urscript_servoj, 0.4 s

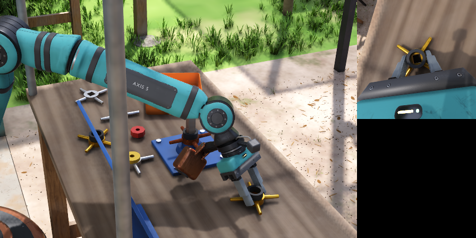R joints 35 17 91 -21 43 -142, 743 -542 22, 27 -48 -83, -88 -48 0, 47. Camera 103 -1528 951, 34 78 -52, 92 -40 1
servoj([0.6084, 0.3026, 1.5906, -0.3706, 0.7438, -2.4713])
rq_move(146)

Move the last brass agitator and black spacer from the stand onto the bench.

servoj([0.6093, 0.3032, 1.6003, -0.3709, 0.7336, -2.4728])
rq_move(175)
